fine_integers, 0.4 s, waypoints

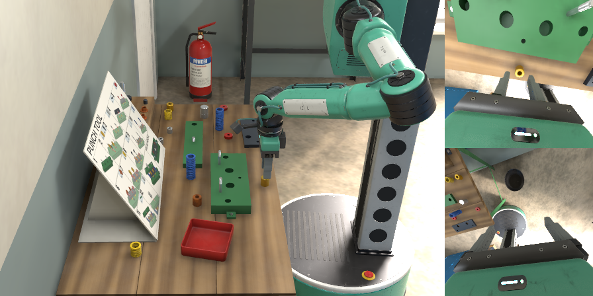R 477 -241 336, 0 0 -100, 0 -100 0, 110. L 314 452 54, 0 0 -100, 11 -99 0, 40. Base. Camera 346 1793 962, 6 -84 -53, -100 -8 2
47745,-24138,33617,-31412,2,30,11000,31378,45159,5377,31353,1658,17,3985,0,0,0

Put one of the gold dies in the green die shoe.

47740,-24137,33619,-31411,2,20,11000,31540,45008,3097,31350,1661,20,3985,12,-19,-5
